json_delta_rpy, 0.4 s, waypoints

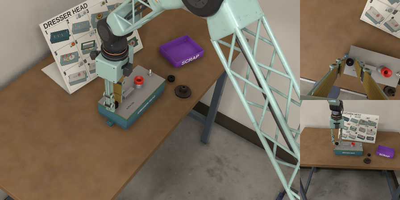R 833 -192 107, 0 0 -100, 16 -99 0, 40. Camera 202 599 1249, 35 -57 -74, -81 -58 7

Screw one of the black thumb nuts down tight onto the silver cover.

{"arm": {"position": {"x": -0.1, "y": -0.1, "z": 0.1}, "rotation": {"roll": 0.0, "pitch": 0.0, "yaw": 16.8}}}
